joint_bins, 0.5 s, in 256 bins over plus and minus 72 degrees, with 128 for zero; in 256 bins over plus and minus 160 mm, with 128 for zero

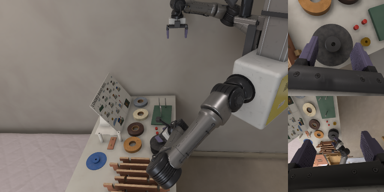R joints 114 7 -85 66 -68 103 -75, 546 29 574, 0 7 -100, -66 -75 -5, 94. L joints -16 71 -32 139 -7 -71 -91, 324 363 131, 68 21 -70, 29 -96 0, 68. Torso joints 453. Base. Camera -307 816 987, 70 -41 -59, -57 -81 -12

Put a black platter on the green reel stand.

128 128 128 128 128 128 128 255 132 120 125 114 125 137 125 184 128 128 128 128
